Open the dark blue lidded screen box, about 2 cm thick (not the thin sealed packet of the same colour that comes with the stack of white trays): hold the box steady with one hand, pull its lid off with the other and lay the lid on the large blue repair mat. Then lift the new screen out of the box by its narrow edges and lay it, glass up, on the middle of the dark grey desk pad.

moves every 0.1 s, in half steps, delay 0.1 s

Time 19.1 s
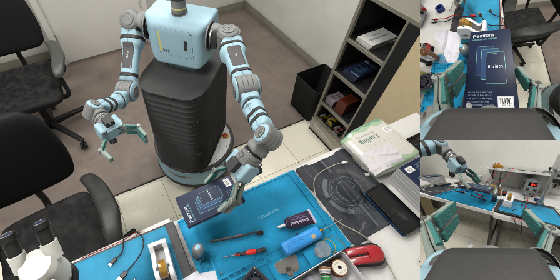C552 R435684386569505428428491431120e411705481 L504688346438569462458512590098e530657427

R499456502e502456501 L500456500e500456500
R500456500e502456501 L500456500e500456500
R500460500e502458501 L502460501e500460500
R500472500e502464504 L500472503e500470500
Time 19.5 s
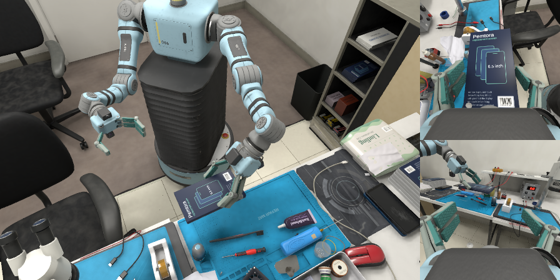C552 R435675386569505428428491431120e411696481 L504679346438569462458512590098e530648427

L500486500
L500496500
R500500500
hold
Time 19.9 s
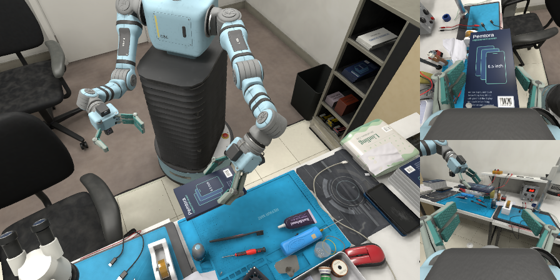C552 R435674386569505428428491431120e411694481 L504678346438569462458512590098e531647427

hold
R498530513498492499500 L480508513498512499500
R495564526497482498500 L458520526498524496500
R492592534498474496500 L441530536498532496500
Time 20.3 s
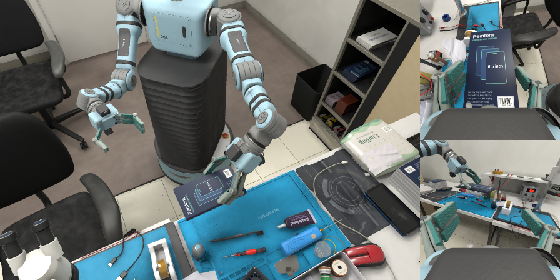C552 R435678388571505430431491429120e409696483 L501679348437569465463513592098e529650427

R491600536498470496500 L438534543500534497500
R493604540498470496500 L434536551501538498500
R492598541498472499500 L438536553501538498500
R493584540500478500500 L437536558502540501500
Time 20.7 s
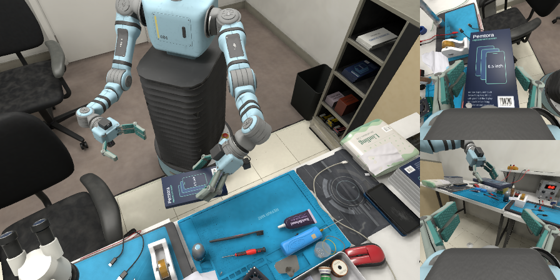C552 R433701396585500448448491415120e403695483 L487687358432571482490515598098e524657427

R496560532500484500500 L440536557502538501500
R498536519 L442536561502540501500
R500514507 L443534562502540501500
L448532563503538502500
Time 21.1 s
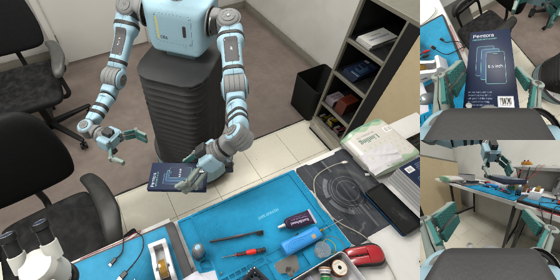C552 R432709401589500454454491412120e400692482 L475695369429570501516515598098e519662428

R500498500502498501500 L448534566506538502500
L451532566506536502500
L449528564505534504500
L446518555503524502500
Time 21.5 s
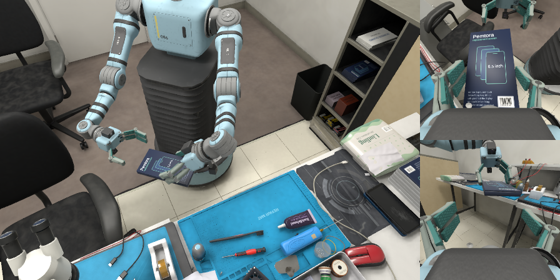C552 R432709401589500455455492411120e400691481 L465702382431569521540512591098e512667430

L445508544502512501500
L442502537502506501500
L442500534
L442498531
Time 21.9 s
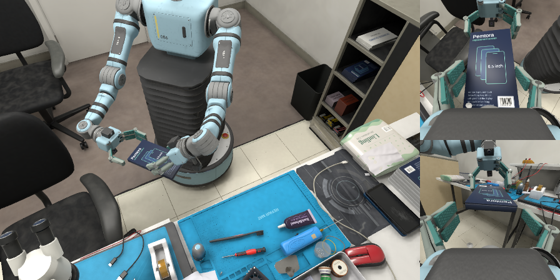C552 R432709401589500455455492411120e400691481 L453703390432569526545512588098e506673433

L447498528
L467498518
hold
hold
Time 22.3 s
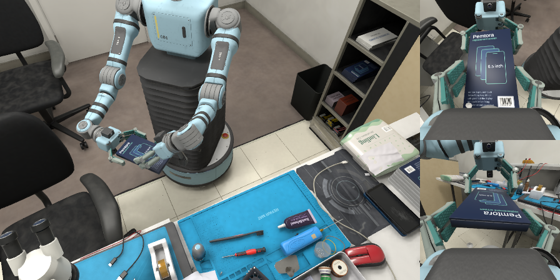C552 R432709401589500455455492411120e400691481 L446703394432568526546512588098e502676435

R502500501500500500460 L503500500
R502500501500500500460
R500500500500500500460
R500498500500500500460
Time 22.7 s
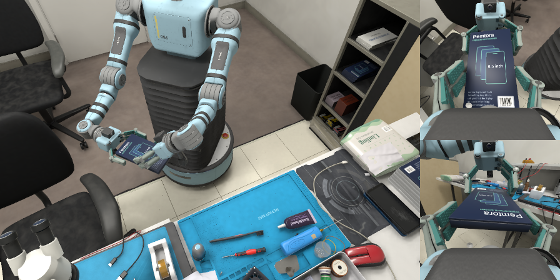C552 R432709401589500454455492411098e400691481 L446703394432568526546511588098e502676435

R502498501500500500460
R502498501500500500490
R502500501500500500490
R500500500500500500490
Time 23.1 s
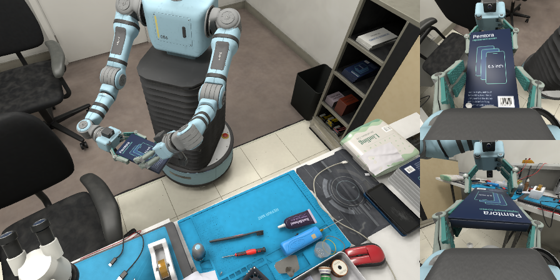C552 R432709401589500454454492411096e400692482 L446703394432568526546511588098e502676435

hold
hold
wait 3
L499492502
L499482502
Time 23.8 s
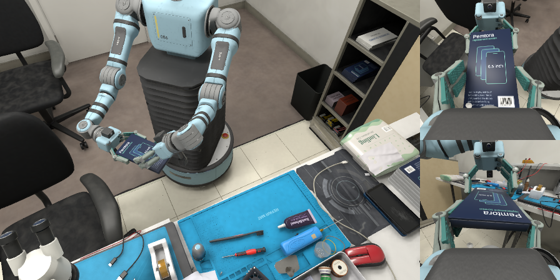C552 R432709401589500454454492411096e400691481 L446703394432568526546512588098e502676435

L499466502
R502500501 L499458502
L500470500
hold
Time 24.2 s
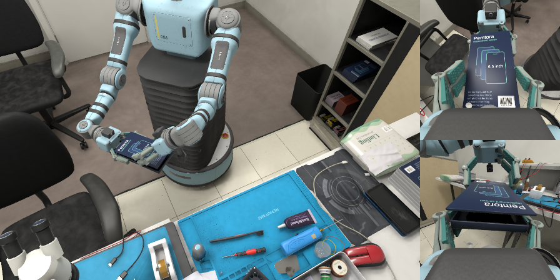C552 R432709401589501454454492411096e400691481 L446696394432569526545512588097e501674434

hold
hold
L526500479500490500500
L551500458500480500500
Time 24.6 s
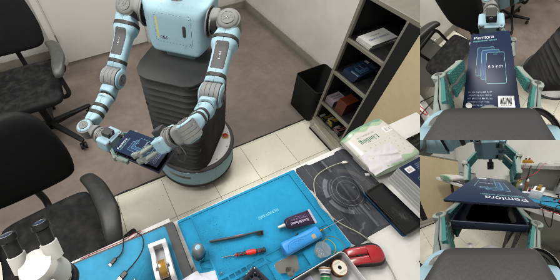C552 R432709401589500454454492411096e400691481 L447696393431568525544512589097e503674434

L573500442500472500500
R504498498499500502500 L582500437500468500500
R505498486497504508500 L591498436497466500500
R508498476494508515500 L593500440497466500500
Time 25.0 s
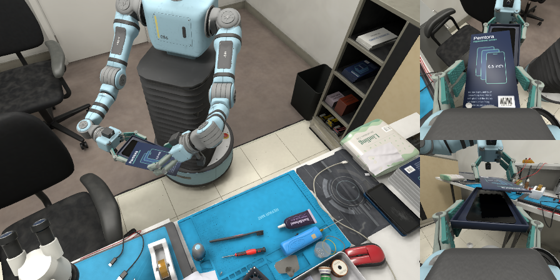C552 R433709400589502454454490412096e401691481 L463696380427568510524512596097e514673432

R511498468493512520500 L596502445497466500500
R514498468494512521500 L597506450500466500500
R514496468494514521500 L599508454500466500500
R511496468493514522500 L598510459500468500500
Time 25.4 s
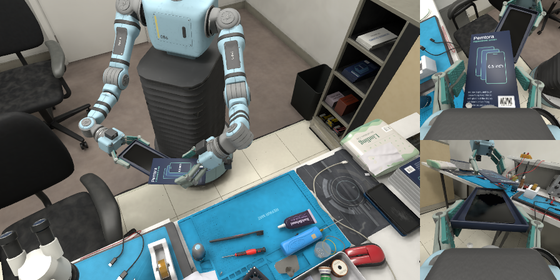C552 R436709392583514445449478417096e404692481 L486697368427567490498512599097e527673432

R511494468492514521500 L600514463497468500500
R512496467493514520500 L604516465497468500500
R514496468493514520500 L607516470498468499500
R513494470492514521500 L609516474500468500500
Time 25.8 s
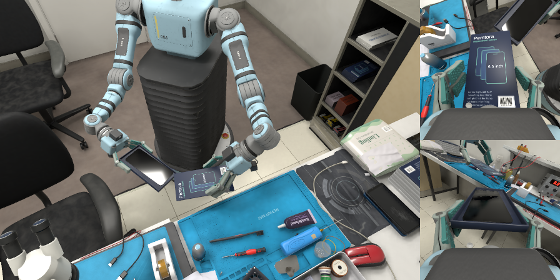C552 R438708386575523438446466423096e409693480 L507700362430567474476513596097e539673435

R512494471492514521500 L607516480500468500500
R512494471493514522500 L609516484499468502500
R510494473493514520500 L608516489497468500500
R509494474494514518500 L610516493499468502500
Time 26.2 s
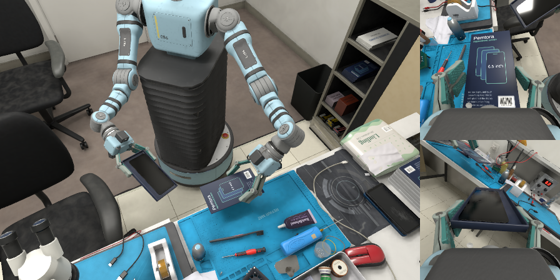C552 R440707380566530431446455429096e415692479 L527703359436566461458513590097e551673440

R506496485 L607514498500468500500
L606514502500470500500
L604518505500470500500
L594524508499472502500
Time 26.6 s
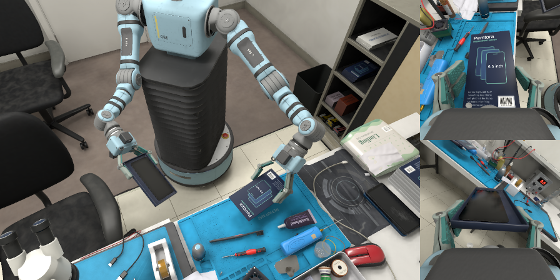C552 R441707378562531428445452432096e417692479 L549706359445565448440512579097e560673445

L565540506500480500500
R499500502499500502500 L535554504500490500500
L510552500
L500538500
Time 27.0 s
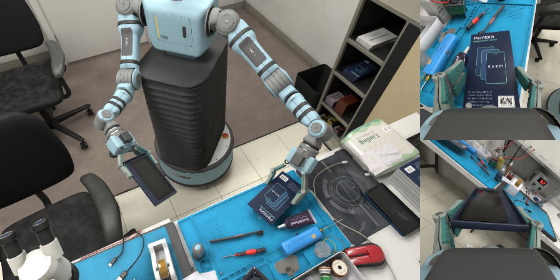C552 R441707378562532428446451432096e417692479 L558716360449564443433512573097e562673447

L497526500
R500498500 L497518500
L499510502
L500504500
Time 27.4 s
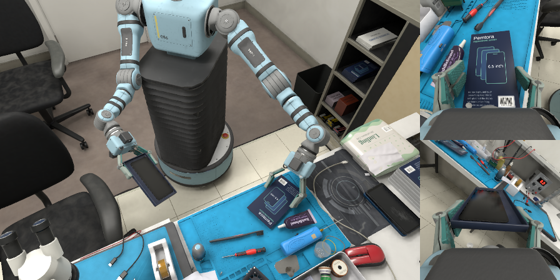C552 R441707378562532428446451432096e417692479 L558719360449565443432511573097e560674446

hold
hold
R500502500503500490500 L500504500500500497513
R502504501504502481500 L500500500
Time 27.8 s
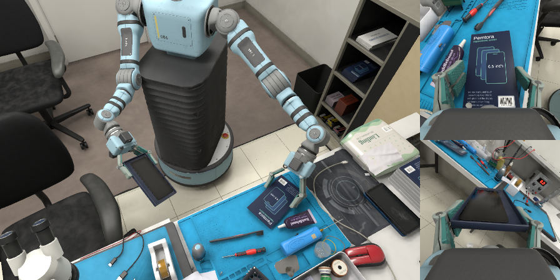C552 R441707378563530428443454431096e416692479 L558719360450565443432512573102e560674446

R500506500505502476500 L500478500
R502506501505502476500 L497450500
R500502503504500478500 L487438500500504497500
R500504503505500476500 L471440496499510494500
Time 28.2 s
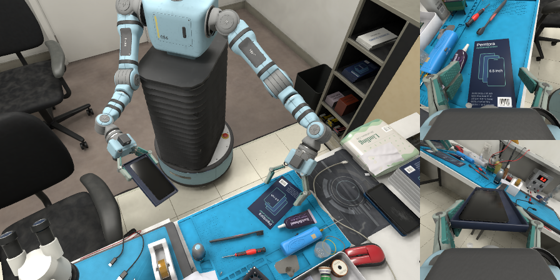C552 R442708379566522428437465431096e415692479 L557711359451566443433513573111e563674448

R499504502505502476500 L444462491500520490500
R500506500507502478500 L420484487499528484509
R500506500507502478500 L407498488499532482500
R500504503505502476500 L402502491498534479500
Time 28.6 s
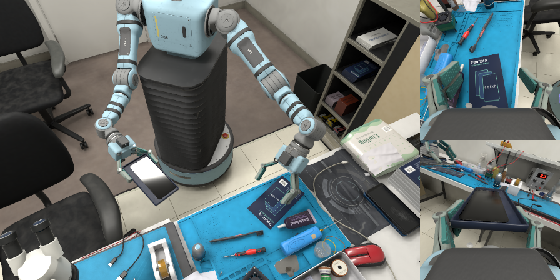C552 R442709379568514428431480430096e413691478 L543707357449571452448519583119e556673442

R500502503506502479500 L401502496500534480500
R500502503504500481500 L401500498500534480500
R500500503502500487500 L400502503500534480500
R499500502 L404502505500532480500
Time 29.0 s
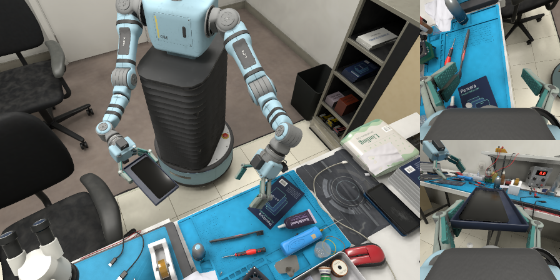C552 R442710379569507428429491431096e412690478 L520707357450579465476526594120e543673436

L400502510500532480500
L402500514500532480500
L402500517497534480500
L403498520497534480500
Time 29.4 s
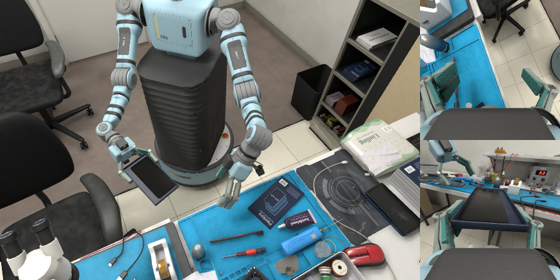C552 R442710379569507428429491431096e412690478 L500708359455586475502529596120e529673432

L404498525498532479500
L404496528498532479500
L403496532498532479500
L405494534499532482500
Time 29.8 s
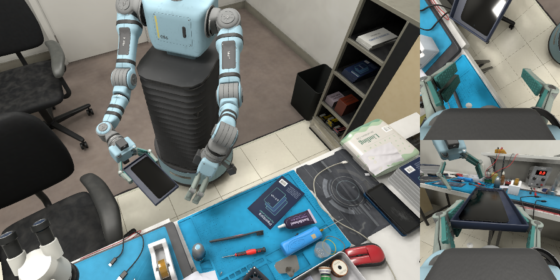C552 R442710379569507428429491431096e412690478 L483707365463591482525528593120e514672432

L403492540497534480500
L406492542497534480500
L405490546496532479500
L407488550494532481500
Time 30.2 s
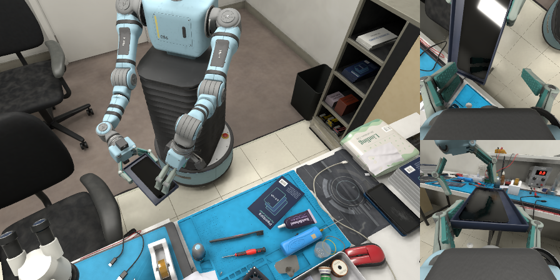C552 R442710379569507428429491431096e412690478 L461705374474596488553525581120e497670434

L412486554493532482500
L420488550495528484500
L445502536498520489500
L468516523499512494500
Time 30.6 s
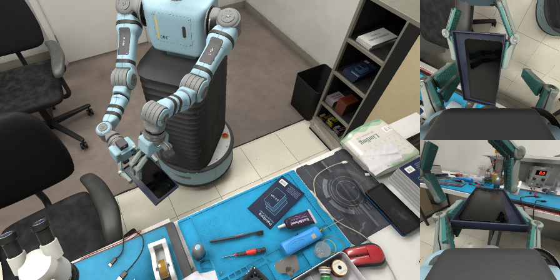C552 R442710379569507428429491431096e412690478 L447705383482598488569521570120e484669440

L488516509
hold
L500500500500500500500
hold
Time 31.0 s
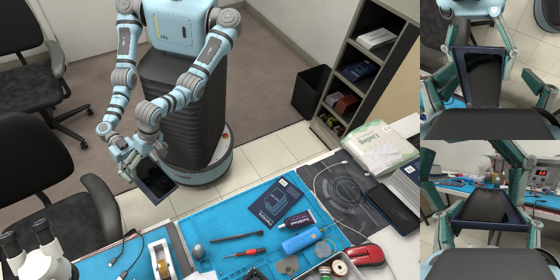C552 R442710379569507428429491431096e412690478 L446706384482598488569521569120e483670441

hold
hold
hold
L500508503
L499514504
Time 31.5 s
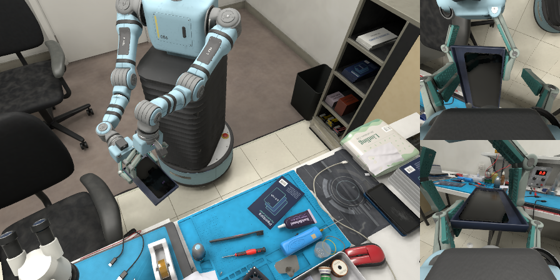C552 R442710379569507428429491431096e412690478 L446707384482598488569521569120e483670441

L498518506
L499518504
L502516504
L503514502
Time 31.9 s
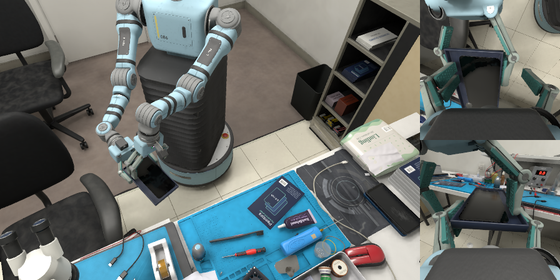C552 R442710379569507428429491431096e412690478 L446710385482598488569521569120e483673442

L502512501
L500510500
L502506504
L505504506500500500500
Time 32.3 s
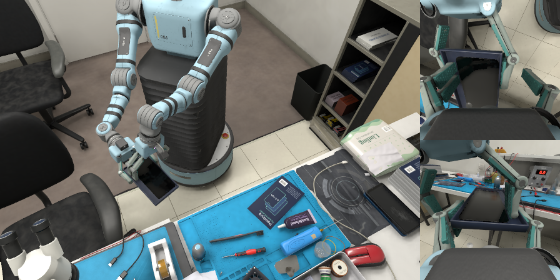C552 R442710379569507428429492430096e412690478 L446712385482598488569522569120e483675443

L505502506
L503498502
L502496501
L500494503
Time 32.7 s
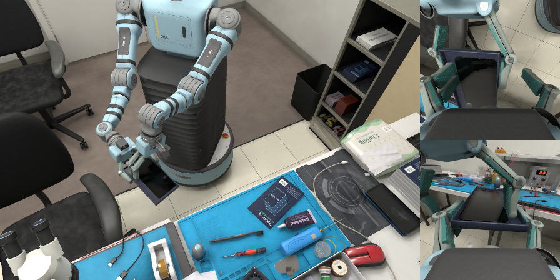C552 R442710379569507428429491430096e412690478 L446711385482598488569522569120e483675443

L502492504
L504488505
L505488504
L503490502
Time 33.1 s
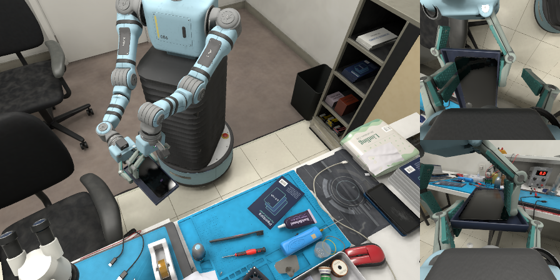C552 R442710379569507428429491430096e413691478 L447710386482598488569522569120e483675443

L503490502
L502492504
hold
hold
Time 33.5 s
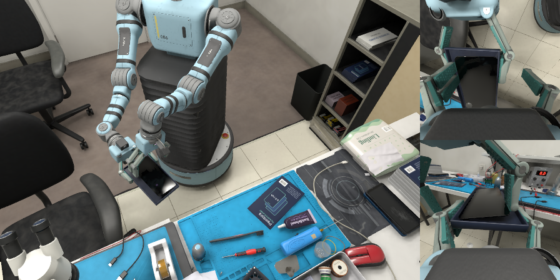C552 R442710379569507428429491430096e412691478 L447708386482598488569522569120e483674442

hold
L508500496
L513500492500502500500
L509500494500506500500
L502500501500510500500
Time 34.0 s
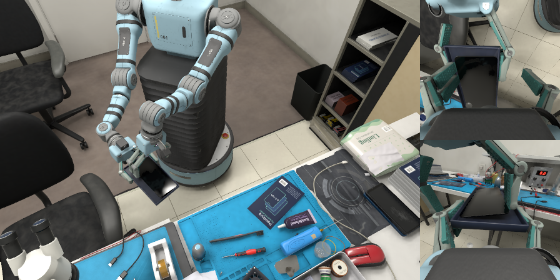C552 R442710379569507428429491430096e413691478 L448708385481597488571522567120e484674442

L498500503500512500500
L499500502500514500500
L500500500500516500500
L500500500500518500500
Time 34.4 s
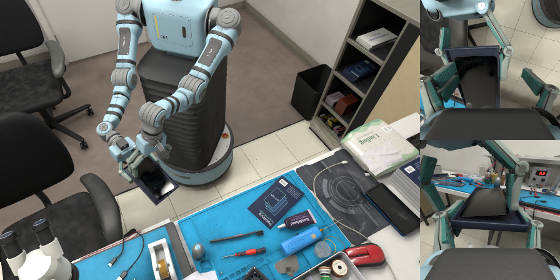C552 R442710379569507428429491431096e413691478 L447708384480597490576522561120e484672441

L499500502498518499500
L499500502498516499500
L499504502500510500500
L500506500
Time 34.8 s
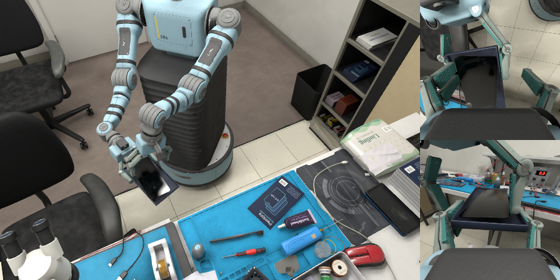C552 R442710379569507428429491431096e413691478 L447708384479597491582522553120e485671440

L500506500
L498504499
L495502496
L494498495
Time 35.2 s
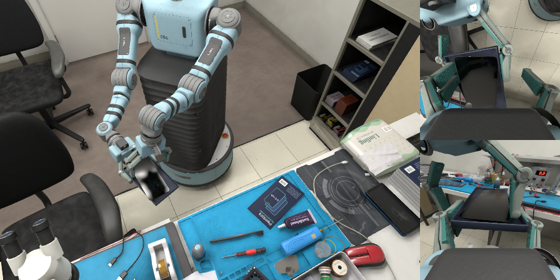C552 R442710379569507428429491431096e412691478 L446709384479597492582522553120e484670440

L495492496
L498486499
L500482500
L500482500
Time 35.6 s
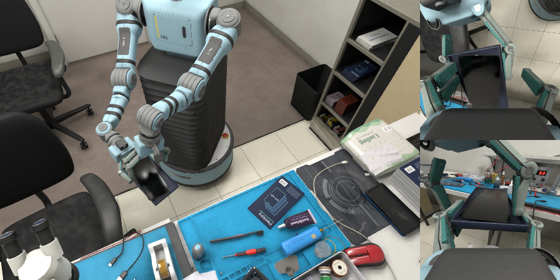C552 R442710379569507428429491431096e412690478 L445707383479597491582522552120e484668439

R499498504 L502486501503500500500
R497498508500498500500 L500490503504498501500
R495498514500496500500 L500490503506496502500
R495498516501494498500 L500486503506494502500
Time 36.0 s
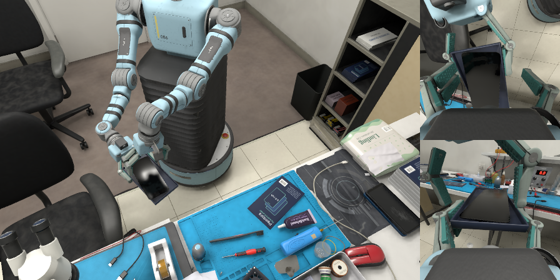C552 R441710381570508429430491429096e412692479 L445704384479597494581521555120e484666438

R494498521501492498500 L502482504510494503500
R493498522501490498500 L502480504512492504500
R492498524501488498500 L503482502512492504500
R492498524501488498500 L505488504512492504500
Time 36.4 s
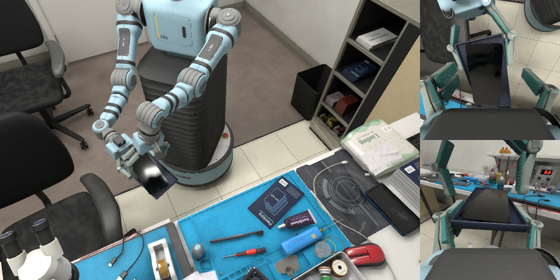C552 R440709385575508434435493425096e410694481 L446701384477597501578518560120e485660436

R490498523501490498500 L505492504512492504500
R492498524501490498500 L504492505511492506500
R493500522501490498500 L505492504511492506500
R492498521503488500500 L505492504511490506497
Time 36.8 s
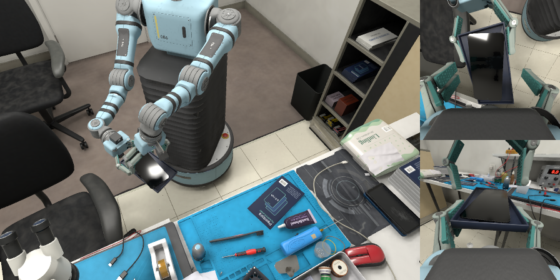C552 R438710390579508440440495420096e408695482 L447700385473596507573516566119e487657435

R492498521503488500500 L506492505512490504500
R492498521503490500500 L506492505511492506494
R490498520501490498500 L506494505512492507500
R490498520501490498500 L509494504512492507493
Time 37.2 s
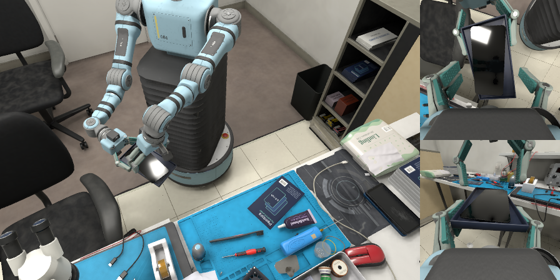C552 R436709394583509445445496417096e405694482 L448698386469594512569513571111e489654433

R490498520501490498500 L509496504511492506500
R491498518501490498500 L508498506511492506493
R491498518501488498500 L508500506511490506500
R491498518503488500500 L509500504511490506494
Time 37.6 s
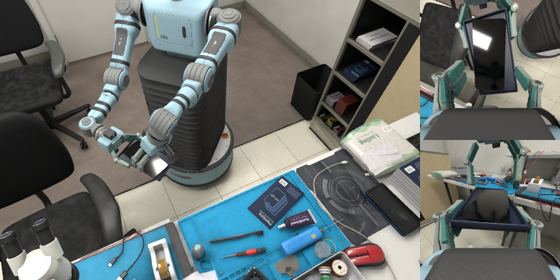C552 R434709398587509452452498412096e402693482 L450698387464592518563510577095e492653432

R491500518503490500500 L511502506512492507500
R490498517503490500500 L511502508511492506496
R491498516501492498500 L510502507508492506500
R493498512500492500500 L508502506508494506500
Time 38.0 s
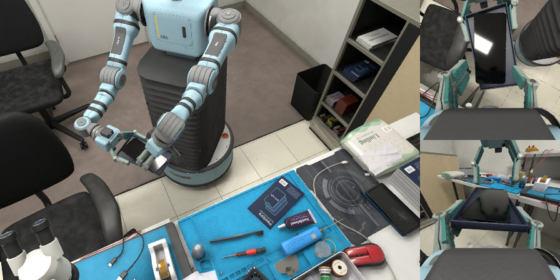C552 R432709401590509457457499410096e400691481 L452698388460589521558507581087e495656431

R496500509500494500500 L506502505506496505500
R497500508 L505500504505496504500
R499500504502498501500 L503500502
L500500503502500501497
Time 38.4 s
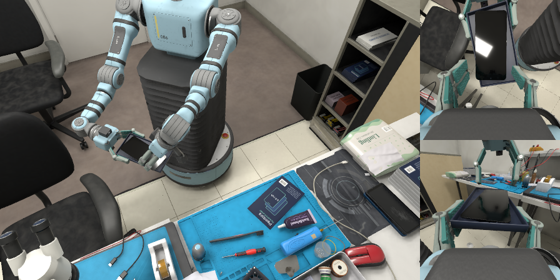C552 R431709402591510460460500408096e399690481 L453699388457587523556506583087e496658431

R500498500
hold
hold
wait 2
L500512500
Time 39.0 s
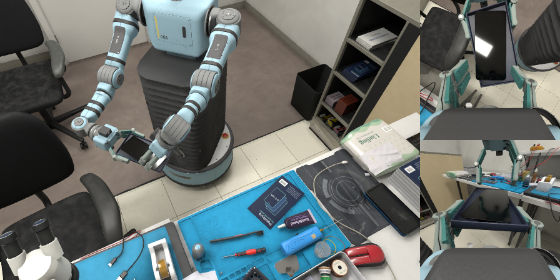C552 R431709402591510460460500408096e399689480 L453699388457587524556506583084e496658431

L500524500
L499528502
L499522502
hold
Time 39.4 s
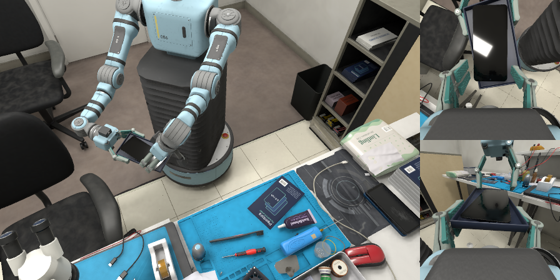C552 R431709402591510460460500408096e399689480 L452704389457587524556505583085e496660432

L500502500
R502498501500500497500
L502500501500500500485
hold
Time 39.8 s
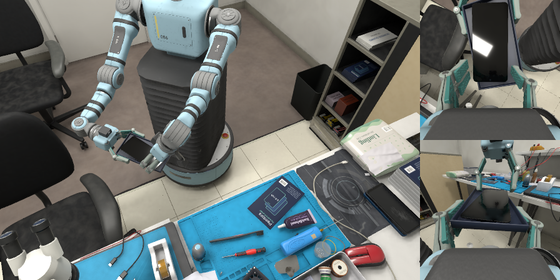C552 R431709402591509460460500408096e399689480 L452704389457587524556505583081e496660432

hold
hold
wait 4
L500484500
L501466498
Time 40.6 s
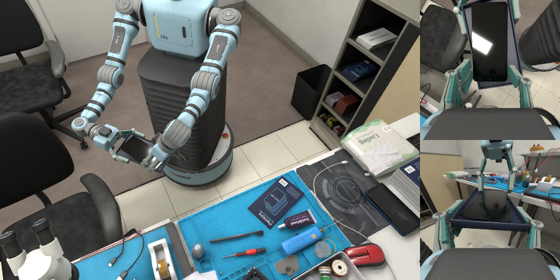C552 R431709402591509460460500408096e399689480 L453703389457587524556505583073e496660432

R499500502 L504456498
L503460500
L503474500
L502490501500500500500
